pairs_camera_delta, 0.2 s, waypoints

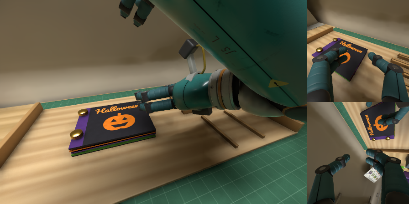R -26 -163 210, -53 37 76, -16 84 -52, 38, tips 0 -28 145, 12 27 146, -12 27 147. L -1 -19 301, -66 0 75, 70 -35 62, 50, tips 0 34 146, 12 -33 147, -12 -34 147. Base. Head -19 30. Camera 247, 0 -87 -50

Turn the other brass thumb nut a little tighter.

R: position x=+6 y=-6 z=-2 rotation rx=+1.3 ry=-0.6 rz=+1.0 grip=+1 thumb thumb_x=+0 thumb_y=+0 thumb_z=+0 index index_x=+0 index_y=+0 index_z=+0 middle middle_x=+0 middle_y=+0 middle_z=+0 | L: position x=+0 y=+1 z=+0 rotation rx=-0.5 ry=+0.5 rz=+0.2 grip=+1 thumb thumb_x=+0 thumb_y=+0 thumb_z=+0 index index_x=+0 index_y=+0 index_z=+0 middle middle_x=+0 middle_y=+0 middle_z=+0 | base forward=+0 left=+0 turn_left=+0.0 | head pan=+0.3 tilt=-0.6
